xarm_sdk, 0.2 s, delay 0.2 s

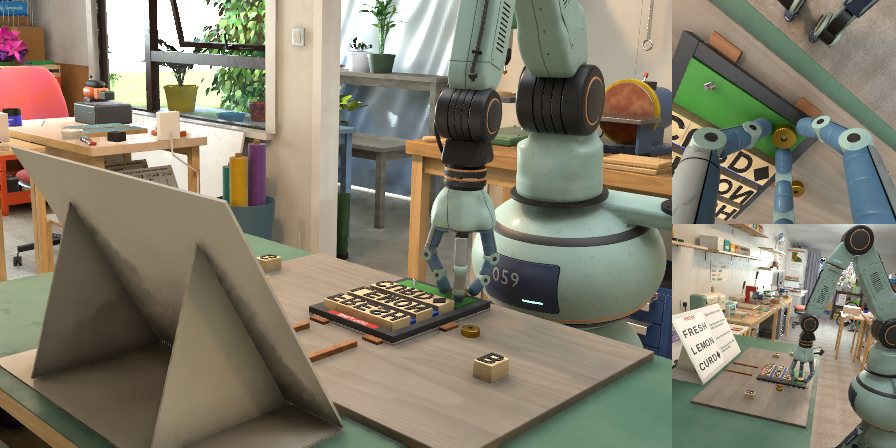R 304 46 44, 0 0 -100, -10 99 0, 30, tips 0 -23 147, 20 11 147, -20 11 147. Base. Camera 1264 735 412, -69 -68 -23, -70 71 2
arm.set_servo_cartesian([303.5, 45.6, 44.1, -179.9, -0.2, -174.0])
arm.set_gripper_position(178)
arm.move_thumb(0.0, -22.9, 146.7)
arm.move_index(20.1, 11.5, 146.9)
arm.move_middle(-19.7, 11.0, 146.6)
base.move(0.0, 0.0, 0.0)

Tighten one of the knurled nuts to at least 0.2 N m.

arm.set_servo_cartesian([303.6, 45.4, 44.2, -179.9, -0.1, -119.1])
arm.set_gripper_position(145)
arm.move_thumb(0.0, -17.9, 146.7)
arm.move_index(15.1, 8.5, 146.9)
arm.move_middle(-15.7, 9.0, 146.6)
